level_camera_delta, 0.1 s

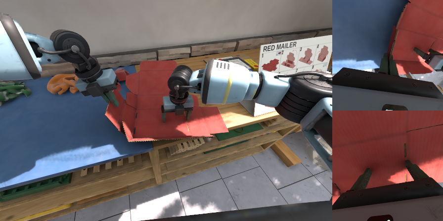R 44 443 343, -1 100 1, 99 1 13, 96. L -191 330 325, 22 98 1, 97 -22 6, 2. Base. Head -5 49. Camera 459, 0 75 66, 100 0 0

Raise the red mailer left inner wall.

R502515497499499499501 L497495502500500500540 B500500500
